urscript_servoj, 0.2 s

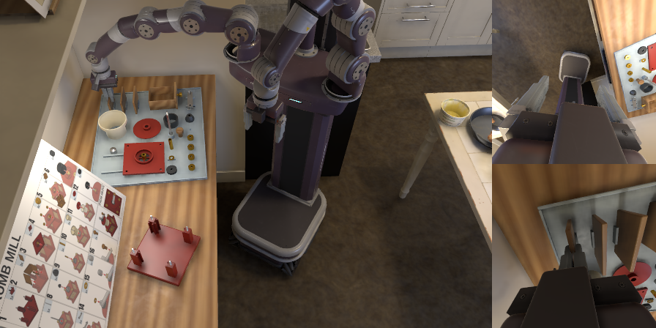R joints 67 84 6 40 0 50 76, 280 -694 63, 0 0 -100, -60 80 0, 7. L joints -25 7 16 117 0 40 24, 346 56 337, 0 0 -100, 0 -100 0, 94. Torso joints 880. Base. Camera 1141 458 1292, -54 -31 -78, -51 86 0
servoj([1.1624, 1.4724, 0.0975, 0.6896, 0.0047, 0.8766, 1.3334]) # right
rq_move(237) # right
servoj([-0.4294, 0.1167, 0.2764, 2.0418, 0.0026, 0.7060, 0.4270]) # left
rq_move(0) # left
set_torso([0.880])
set_base([0.000, 0.000, 0.0000])

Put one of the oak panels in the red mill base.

servoj([1.1622, 1.4630, 0.1002, 0.6963, 0.0047, 0.8763, 1.3336]) # right
rq_move(255) # right
set_base([0.000, 0.000, 0.0006])
